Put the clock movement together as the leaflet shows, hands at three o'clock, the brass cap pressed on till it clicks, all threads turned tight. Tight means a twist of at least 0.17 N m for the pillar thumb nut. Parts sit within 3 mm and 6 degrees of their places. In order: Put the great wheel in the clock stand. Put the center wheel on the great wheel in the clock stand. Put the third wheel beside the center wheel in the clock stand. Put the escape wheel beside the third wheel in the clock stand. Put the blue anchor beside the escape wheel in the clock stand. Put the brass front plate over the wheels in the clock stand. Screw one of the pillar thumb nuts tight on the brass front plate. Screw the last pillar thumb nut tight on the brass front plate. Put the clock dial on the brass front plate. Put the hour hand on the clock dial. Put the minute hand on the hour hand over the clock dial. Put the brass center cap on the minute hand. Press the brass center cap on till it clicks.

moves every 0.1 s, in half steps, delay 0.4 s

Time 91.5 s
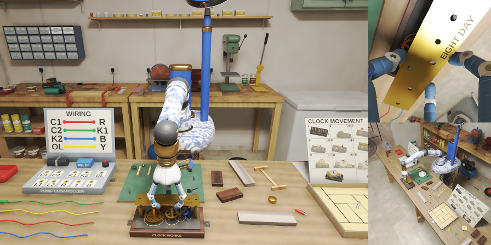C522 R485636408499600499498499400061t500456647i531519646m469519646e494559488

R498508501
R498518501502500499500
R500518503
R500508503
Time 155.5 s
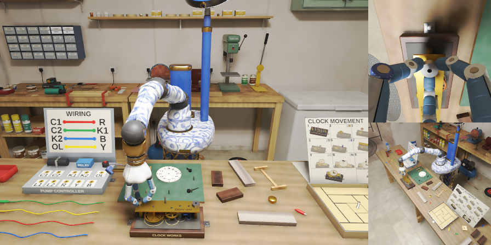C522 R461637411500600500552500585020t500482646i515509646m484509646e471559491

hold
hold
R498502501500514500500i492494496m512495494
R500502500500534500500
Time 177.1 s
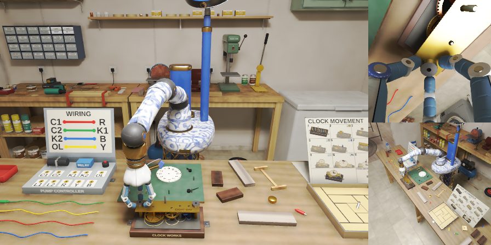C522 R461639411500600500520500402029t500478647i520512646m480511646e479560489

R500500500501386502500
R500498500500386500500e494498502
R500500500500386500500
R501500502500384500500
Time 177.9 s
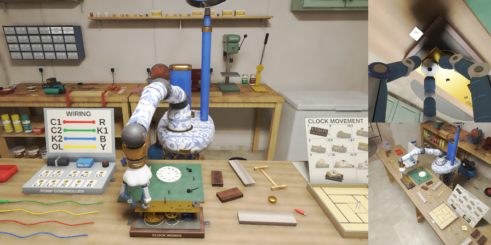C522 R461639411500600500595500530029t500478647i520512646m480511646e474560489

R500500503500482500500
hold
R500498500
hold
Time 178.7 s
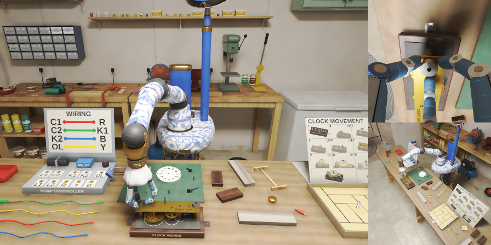C522 R461639411500600500547500588029t500478647i520512646m480511646e471560490

R500500500500504500500t500504500i497498500m504498500
R501498502500516500500t500499500i497498500m499500500
R500498500500534500500i496498500m499500500
R500500500500560500500t500504498i497499498m504497498
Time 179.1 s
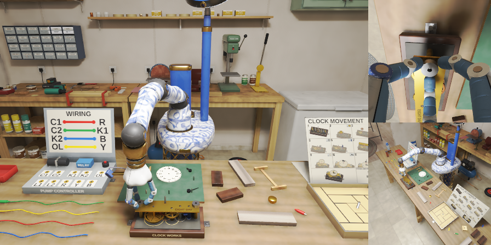C522 R461639411500600500547500588024t500481646i518511646m483510646e471560490

R500500500500584500500t500508497i493497496m509494496
R502500499500602500500t500506498i494498497m508495497
R502500499500610500500t500506498i493498497m508495496
R500498500500612500500t500506498i491498497m508494496
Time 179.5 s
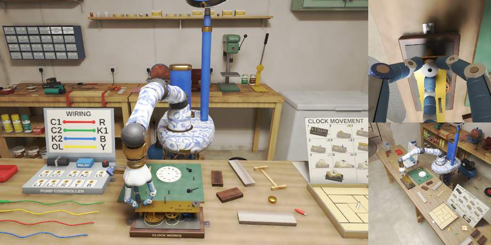C522 R461639411500600500567500574022t500481646i517508647m483511647e472560490

R500498500500612500500t500507497i489497496m509493495
R500500500500614500500t500508496i488497495m510492495
R500500500500614500500
R500500500500612500500
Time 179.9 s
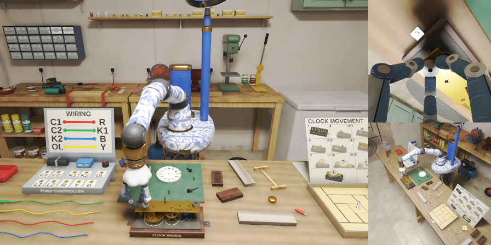C522 R461639411500600501599500517020t500483646i517508646m485510646e474560489

R500498500500614500500m510493495
R499498498500614500500
R499500498499614498500
R500500500498612501500
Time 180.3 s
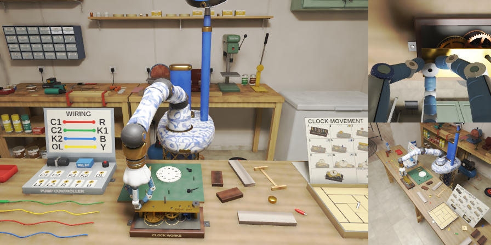C522 R461639411500600501579500439020t500483646i517507646m485510646e477560489

R500500500500614500500
R500500500500614500500
R500500500500614500500i488499495
R500498500500612500500
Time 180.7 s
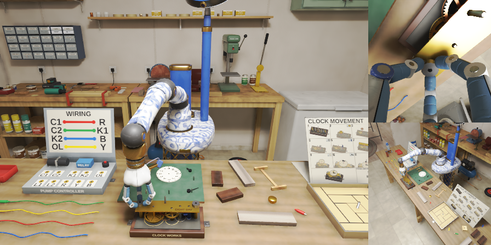C522 R461639411501600500509500400020t500483646i517507646m485510646e480560488

R500500500500612500500
R500500500498614501500
R500500500498614501500
R498500501499614498500
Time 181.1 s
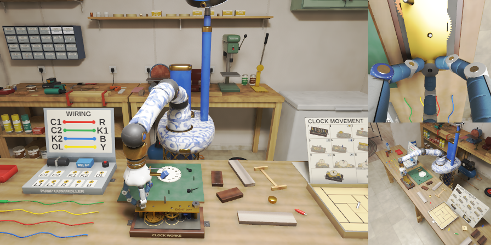C522 R461639411500600500427501432020t500483646i516508646m485510647e483561488

R500500500499612498500e519508495
R501500502500614500500
R501500502500614500500
R501500502500614500500
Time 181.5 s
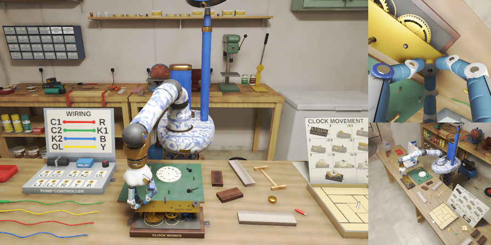C522 R461639411500600500400500498020t500483646i516508646m484510646e486561487

R501500502500612500500
R501500502500596500500
R501500502500576500500
R501500502500544500500
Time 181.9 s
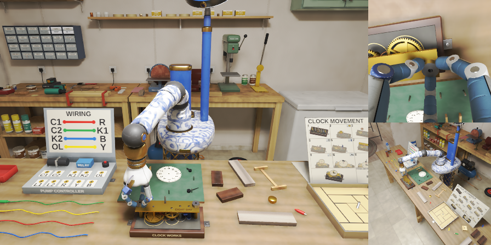C522 R461639411500600500438500579020t500483646i517508646m485510646e490563486

hold
R502500503500502500500
hold
hold
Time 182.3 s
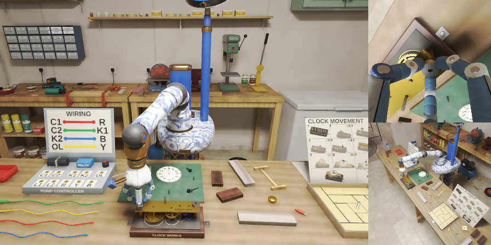C522 R461639411499600500489500599020t500483646i517508646m485510646e491564486

Rt501506498i491498497m507494496
R503500500500496500500t500502499i497499499m502498499
R503500500500486500500t500499500i501500500m499500500
R501500502502472499500t500499500i501501500m499501500
R501500502502448499500t500498500i501501500m498501500
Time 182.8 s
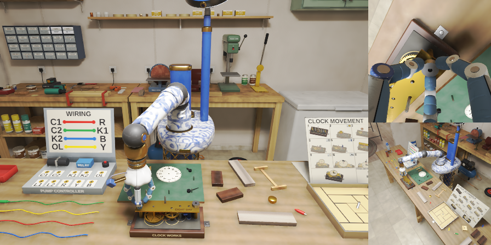C522 R461639411499600500491500600020t500483646i517508646m485510646e492564486

R501500502500424500500t500498500i501501500
R500498500500402500500m498501500
R498498501500388500500
R497500500500382500500i500500499
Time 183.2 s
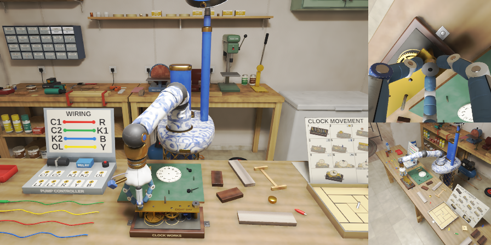C522 R461639411500600500477500597024t500481646i519509646m484510646e491564486

R500500500500378500500t500499500m499501500
R498500501500380500500i500501500m498500500
R498498501500380500500t500498500
R498498501500380500500
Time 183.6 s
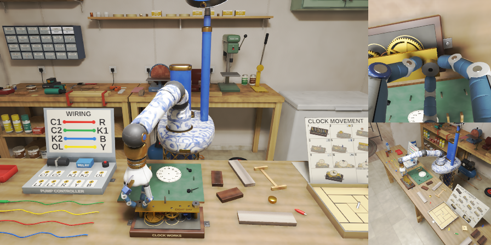C522 R461639411500600500412500548027t500479646i520510646m482512646e488562487

R499500498500380500500
R499500498500380500500
R499500498500378500500
R500498500500378500500
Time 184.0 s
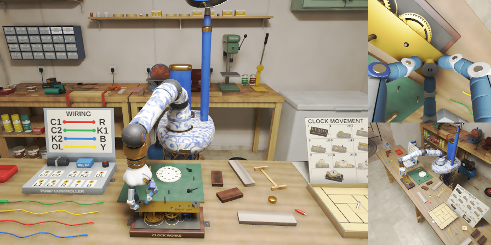C522 R461639411500600500403500474029t500478646i520511646m480512646e486560487

R500498500501380502500
R500500500501382502500
R500500500500380500500e493502501
R498500501500380500500
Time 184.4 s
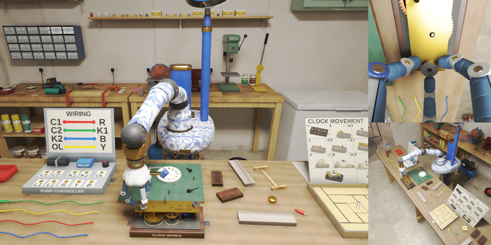C522 R461639411501600500469500405030t500477646i520511646m480512646e481560488

R500500500500380500500
R500500500500380500500
R500500500500382500500
R500498500500400503500
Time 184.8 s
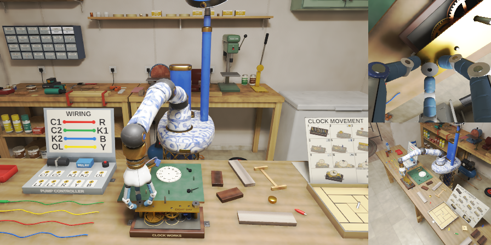C522 R461639411500600500542500409030t500477646i520511646m480512646e479560488

R500500500500422503500
R500500500500456500500
hold
R500500500500498500500
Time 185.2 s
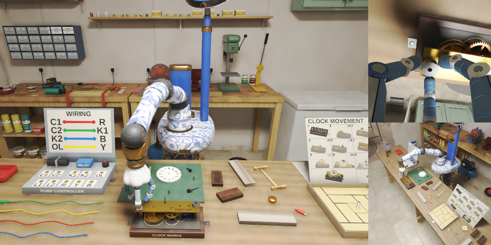C522 R461639411500600500596500472030t500477646i520511646m480512646e476560489

hold
hold
hold
Rt500504500i496498500m504498500
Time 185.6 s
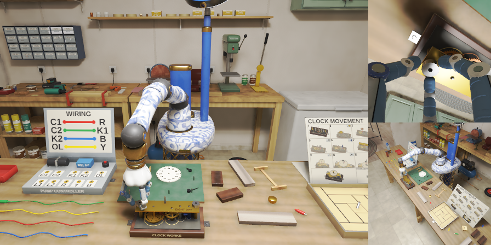C522 R461639411500600500600500499030t500477646i520511646m480512646e475560489

R501498502
Rt500504500m504498500
Rt500504500i496498500m504497500
Rt500500501i500501500m504497500
Rt500501499i498499499m502499499
Rt500505498i494496497m506497497
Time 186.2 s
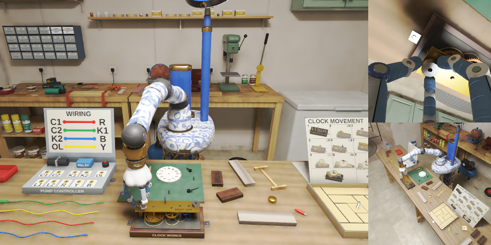C522 R461639411500600500600500499025t500480646i518510646m482510647e475560489

hold
Rm505497497
Rt500504498
R500500500500508500500
R500500500500524500500
R500500500500548500500i494497497m506497497
R498500501500572500500
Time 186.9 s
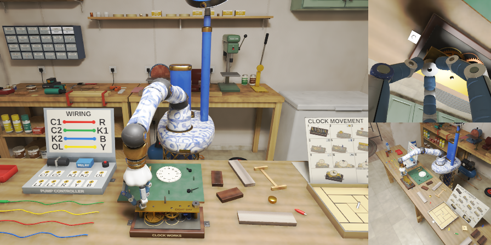C522 R461639411500600500600500499020t500482647i516509646m485509646e475560489

R498500501499594498500i493497497m505496497
R500500500499608498500t500505498
R501500502500616500500t500506498i492497497m506495497
R501500502502618499500
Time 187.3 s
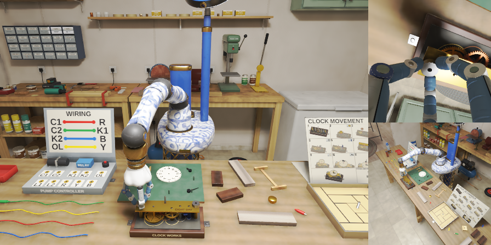C522 R461639411500600500597500475020t500482646i516508646m485509646e476560489

R500500500500618500500m507495497
R500500500500618500500i492496496
R501500502499618498500
R501500502499618498500
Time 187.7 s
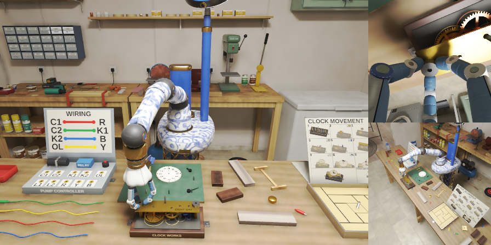C522 R461639411500600500551500414020t500482646i516509646m485509646e479560489

R501500502500620500500
R501500502500620500500
R500500500500618500500
R501500502499616498500
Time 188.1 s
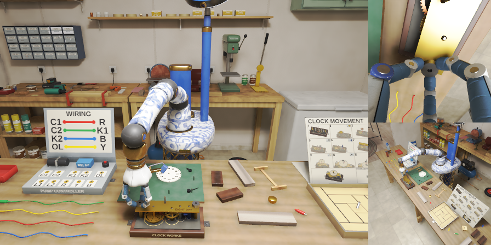C522 R461639411500600500459500409020t500482646i516509646m485509646e482560488

R503500500499618498500
R503500500500618500500
R503500500500620500500
R501500502500618500500
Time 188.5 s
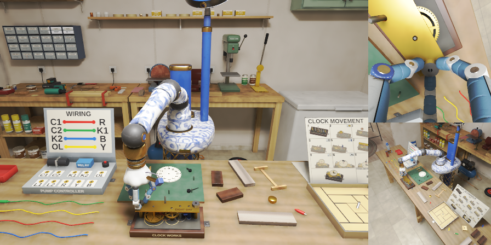C522 R461639411500600500404500472020t500483646i516509646m485510646e485561487

R501500502500618500500
R503500500500620500500
R503500500500608500500i490497497m505493497e519510495
R502500499500590500500
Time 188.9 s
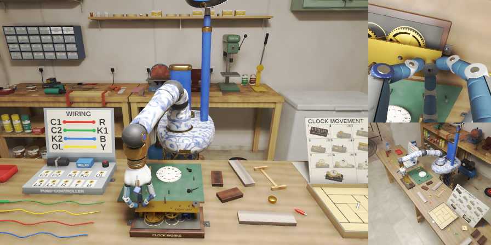C522 R461639411500600500411500545020t500483646i517509646m485510646e488561487

R500500500500562500500i489499496m503492497
R500500500500530500500
Ri487501496
R501500502
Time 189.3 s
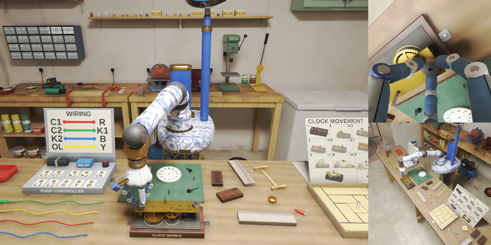C522 R461639411500600500470500595020t500482646i518507647m487511646e491563486

Ri487502496m505494497
Rt500503499i494500498m503497499
Rt500501500i500499500m501500500
R501500502500498500500t500499500i502499500m499501500
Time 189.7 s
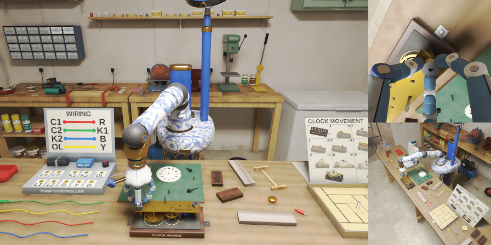C522 R461639411500600500490500600020t500482646i519507647m486509646e492564486

Rt500499500i502500500m498501500
R500500500500490500500t500498500m497501500
R500500500500476500500t500497500i502501500m497501500
R500500500500452500500t500497499
R498500501500424500500
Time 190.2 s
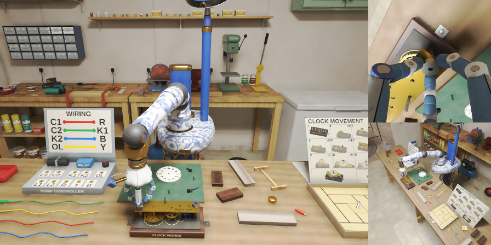C522 R461639411500600500490500599022t500481647i520507647m486509646e492564486

R498500501500406500500i499501500m498501500
R498498501500398500500i498502499
R497498500500396500500
R497498500500396500500t500500501i499502500
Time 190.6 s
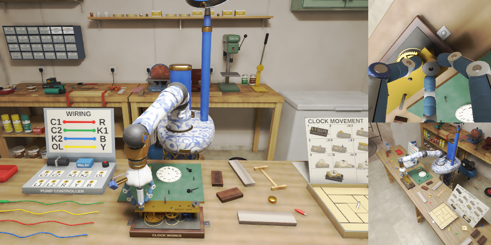C522 R461639411500600500472500596028t500478647i522508647m483510646e491563486

R498500501500398500500i499501500m499500500
R500500500500400500500
R500500500500400500500
R498500501500398500500
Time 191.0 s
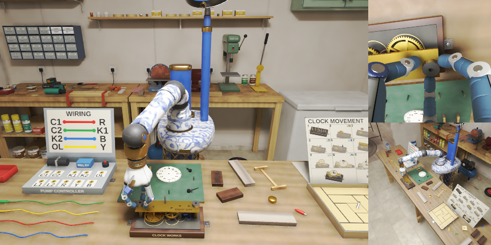C522 R461639411500600500411500546029t500477646i521510646m481511646e488562487

R500498500500404500500
R500498500500416500500
R500500500500442500500
R500500500500472500500
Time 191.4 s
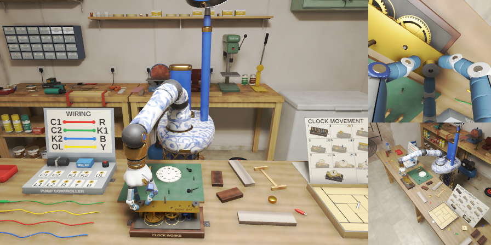C522 R461639411500600500401500483030t500477647i520511646m480511646e486561487

hold
hold
R497498500t500504499i498499500m502499500
R496498498t500506499i496498500m504498500
